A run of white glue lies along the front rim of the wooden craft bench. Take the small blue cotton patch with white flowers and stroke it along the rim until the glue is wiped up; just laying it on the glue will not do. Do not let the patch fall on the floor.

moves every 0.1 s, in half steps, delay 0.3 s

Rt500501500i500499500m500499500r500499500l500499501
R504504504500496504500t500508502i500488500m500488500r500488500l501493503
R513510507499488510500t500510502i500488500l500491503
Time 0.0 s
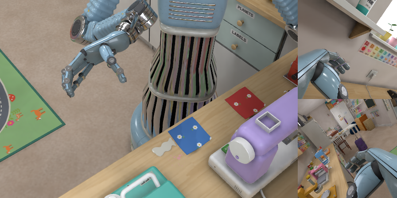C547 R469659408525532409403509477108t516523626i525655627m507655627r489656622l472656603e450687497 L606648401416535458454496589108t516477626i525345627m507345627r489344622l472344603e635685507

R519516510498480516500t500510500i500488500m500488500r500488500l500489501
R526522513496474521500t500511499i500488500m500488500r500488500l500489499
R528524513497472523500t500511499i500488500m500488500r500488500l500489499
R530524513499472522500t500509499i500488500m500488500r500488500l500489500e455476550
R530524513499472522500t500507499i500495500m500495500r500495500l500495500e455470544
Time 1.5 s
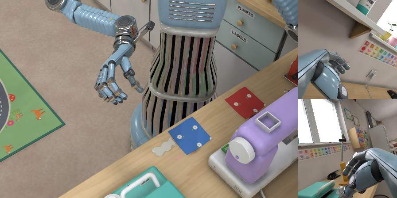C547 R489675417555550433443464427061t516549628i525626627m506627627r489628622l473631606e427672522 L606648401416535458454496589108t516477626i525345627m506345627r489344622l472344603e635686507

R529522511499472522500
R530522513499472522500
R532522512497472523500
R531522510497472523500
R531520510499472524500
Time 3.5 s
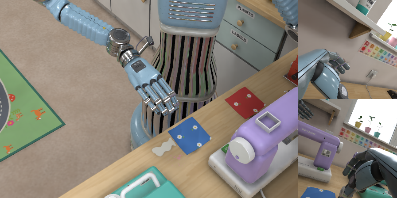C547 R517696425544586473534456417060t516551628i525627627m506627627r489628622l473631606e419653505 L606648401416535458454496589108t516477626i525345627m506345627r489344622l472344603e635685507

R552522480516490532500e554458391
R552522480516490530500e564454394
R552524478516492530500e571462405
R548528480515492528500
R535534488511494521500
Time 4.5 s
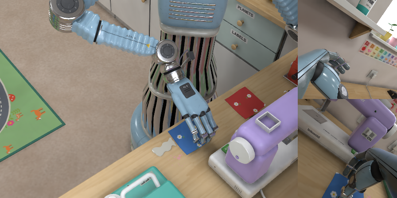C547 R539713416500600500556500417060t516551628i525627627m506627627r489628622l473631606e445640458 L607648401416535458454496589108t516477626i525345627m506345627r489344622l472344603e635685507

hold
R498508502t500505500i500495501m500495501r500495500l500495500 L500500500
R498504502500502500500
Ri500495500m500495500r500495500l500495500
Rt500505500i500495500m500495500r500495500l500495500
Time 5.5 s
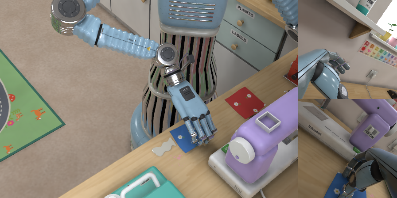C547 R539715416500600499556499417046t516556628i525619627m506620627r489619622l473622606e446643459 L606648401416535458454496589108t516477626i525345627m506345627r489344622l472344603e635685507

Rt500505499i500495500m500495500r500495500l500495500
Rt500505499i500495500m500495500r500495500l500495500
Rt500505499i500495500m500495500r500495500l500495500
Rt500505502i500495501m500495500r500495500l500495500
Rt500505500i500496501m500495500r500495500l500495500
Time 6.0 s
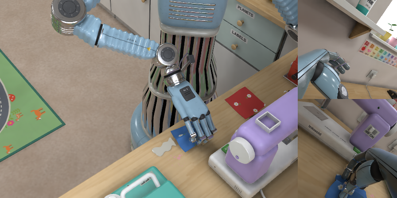C547 R539715416500600499556499417033t516563627i525613627m506613627r489612622l473615606e446643458 L606648401416535458454496589108t516477626i525345627m507345627r489344622l472344603e635685507

Rt500506499i500495500m500495500r500495500l500495500 L500500500
Rt500502500i500495500m500495500r500495500l500495500
Rt500499501i500495500m500495500r500495500l500495500
Ri500496500m500495500r500495500l500495500
Ri500495500m500495500r500495500l500495500
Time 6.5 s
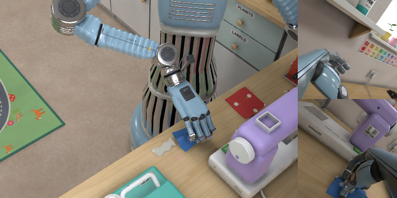C547 R539715416500600499556499417017t516572627i525606627m506605627r489604623l472606606e446643459 L606648401416535458454496589108t516477626i525345627m506345627r489344622l472344603e635685507

Ri500495500m500495500r500495500l500495500
Ri500495500m500496500r500495500l500495500
Ri500495500m500496500r500495500l500495500
Ri500495500m500496500r500495500l500495500
R498506502i500495500m500496500
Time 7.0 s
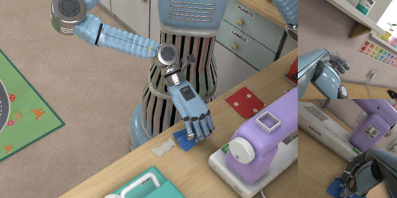C547 R539714416500600500556500417010t516571628i525598627m506597627r489596623l472598606e446643458 L606648401416535458454496589108t516477626i525345627m506345627r489344622l472344603e635685507

Ri500495500m500496500
Rt500501500i500499500m500501500
Rt501507497i499497499m500499499
R498502502500502500500t501512494i498494498m500497499
R498490502498506500500t501513493i498493497m500496499
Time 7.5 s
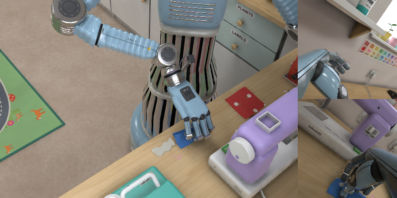C547 R539715416500600500556500417003t516571628i525591627m506592627r489590622l472592606e446643458 L606648401416535458454496589108t516477626i525345627m506345627r489344622l472344603e635685507

R498472502494510499500e500496498
R494458501490516497500
R490458501488522497500
R480470500486526498500
R472482499484528498500
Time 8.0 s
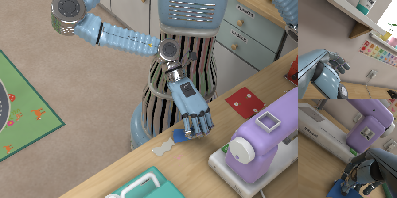C547 R538711416500600497551497414000t516578624i525592627m507593627r489591623l472592606e446643458 L606648401416535458454496589108t516477626i525345627m507345627r489344622l472344603e635686507

R468492498484528498500
R465498496486526498500e502530514
R470500498488524497500e503526510
R476502499488520499500e505524507
R486502500
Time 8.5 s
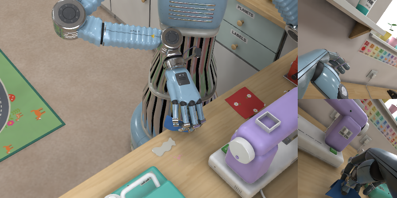C547 R531705415500598482528483405000t516579623i525592627m507594627r489591623l472592606e446649461 L606648401416535458454496589108t516477626i525345627m506345627r489344622l472344603e635686507

R496500498498504500500
hold
hold
hold
hold
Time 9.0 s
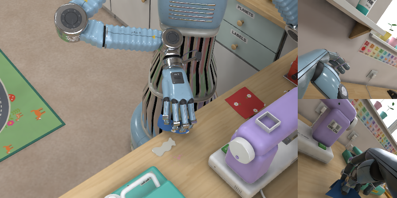C547 R527705414499597476516477404000t516579623i525592627m507594627r489591623l472592606e446654463 L606648401416535458454496589108t516477626i525345627m506345627r489344622l472344603e635686507

hold
R498510496498502500500
R495520491498504500500
R494526487498506498500
R494526483496506498500
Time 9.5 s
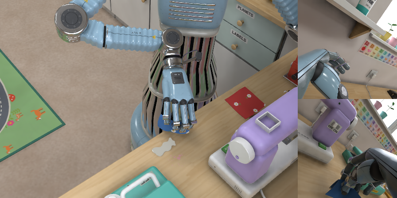C547 R527705414499597476516477404000t516579623i525592627m507594627r489591623l472592606e446654463 L606648401416535458454496589108t516477626i525345627m507345627r489344622l472344603e635686507

R496524482
R498520482
R496522482m499494498
R496520482e504500498
R487510479e496490496
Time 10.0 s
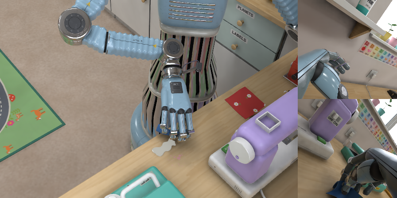C547 R526710410498596473512474404000t516579623i525592627m507594627r489590623l472592606e448658464 L606648401416535458454496589108t516477626i525345627m507345627r489344622l472344603e635686507

R475502475
R462500470
R458498469
R456498467
R458500467
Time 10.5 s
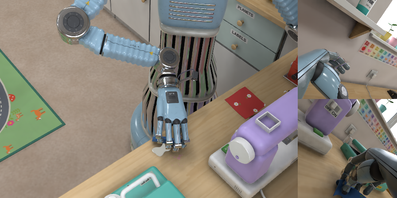C547 R522714403498597474512474404000t515580623i525592627m506594628r489590623l472592606e447657464 L607648401416535458454496589108t516477626i525345627m507345627r489344622l472344603e635686507

R460500470e483478506
R463498478
R471498497
R480500514
R499500524
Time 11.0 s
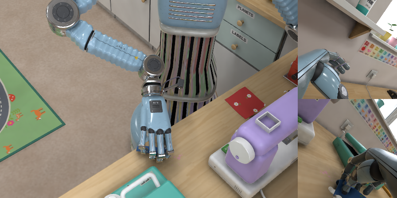C547 R510714394498597474512474404000t515580623i525592627m506594628r489591623l472592606e441651467 L606648401416535458454496589108t516477626i525345627m507345627r489344622l472344603e635685507

R522500530
R536500532
R542500533e523520487
R542500535e526520485
R542500535e527522489
